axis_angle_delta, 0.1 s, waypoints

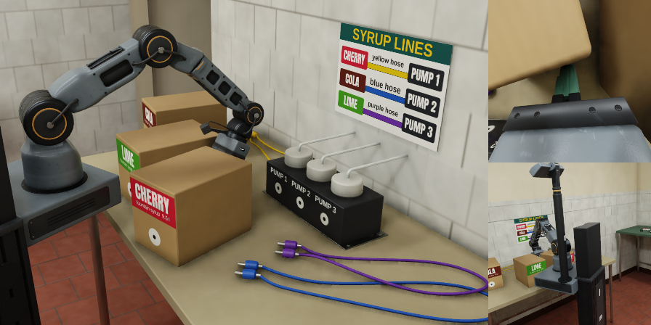R 450 -216 120, -52 17 -84, 30 95 0, 0. Base. Camera -659 -1114 751, 74 54 -39, 59 -81 0

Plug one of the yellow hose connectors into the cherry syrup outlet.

position: -0.7 0.0 -0.2; rotation: 0.35 0.89 0.29 2.0
base: 0.0 0.0 0.0
